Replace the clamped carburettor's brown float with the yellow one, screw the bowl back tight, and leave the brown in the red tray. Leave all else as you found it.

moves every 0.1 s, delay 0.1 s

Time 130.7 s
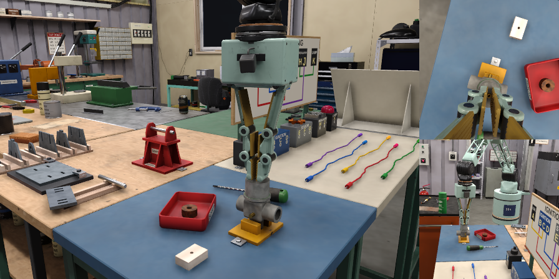C514 R521557409500600500419500559007e426409379

R501500501500543500500
R501500501501544499500
R501500501501544499500
R501500500501544499500
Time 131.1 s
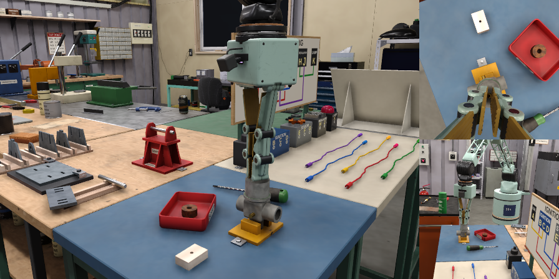C514 R521557409500600500469500595007e426409380

R501500500500543500500
R501500500500543500500
R501500500500543500500
R501500500500544500500
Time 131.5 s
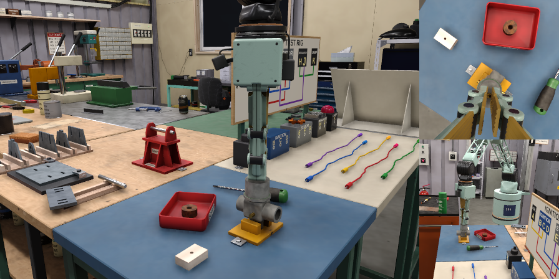C514 R521557409500600500537500593007e426409380

R501500500500544500500
R501500500500543499500
R501500500500543499500
R501500500500543500500
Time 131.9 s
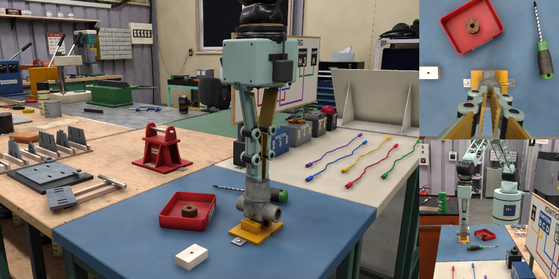C514 R521557409500600500580500560007e426409380

R501500500501544500500
R501500500500544499500
R500500499500544499500
R500500500500543500500
